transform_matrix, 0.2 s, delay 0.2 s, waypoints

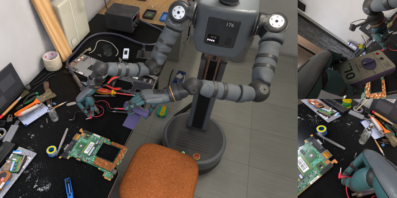R 458 -475 54, 29 32 -90, 34 -92 -21, 0, tips 13 36 125, 17 51 125, 6 45 65, -10 42 58, -21 41 52. L 487 -226 202, 42 -39 -82, -18 85 -50, 58, tips 19 -12 127, 25 -90 128, 2 -79 130, -13 -77 121, -34 -111 98. Camera 1020 -11 907, -64 -21 -74, -32 95 1
right matrix: 0.894 0.340 0.292 0.458 0.244 -0.916 0.318 -0.475 0.376 -0.213 -0.902 0.054; gripper: 0.000; thumb: 0.013 0.036 0.125; index: 0.017 0.051 0.125; middle: 0.006 0.045 0.065; ring: -0.010 0.042 0.058; little: -0.021 0.041 0.052
left matrix: -0.890 -0.181 0.418 0.487 -0.356 0.848 -0.392 -0.226 -0.284 -0.498 -0.820 0.202; gripper: 0.058; thumb: 0.019 -0.012 0.127; index: 0.025 -0.090 0.128; middle: 0.002 -0.079 0.130; ring: -0.013 -0.077 0.121; little: -0.034 -0.111 0.098

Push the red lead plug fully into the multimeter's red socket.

right matrix: 0.869 0.385 0.311 0.468 0.217 -0.860 0.462 -0.451 0.445 -0.334 -0.831 0.068; thumb: 0.016 0.048 0.122; index: 0.018 0.044 0.123; middle: 0.006 0.044 0.066; ring: -0.010 0.043 0.058
left matrix: -0.901 -0.135 0.413 0.496 -0.314 0.859 -0.405 -0.228 -0.300 -0.494 -0.816 0.194; gripper: 0.043; thumb: 0.018 -0.046 0.123; index: 0.025 -0.078 0.128; middle: 0.003 -0.070 0.128; ring: -0.012 -0.067 0.119; little: -0.034 -0.112 0.097
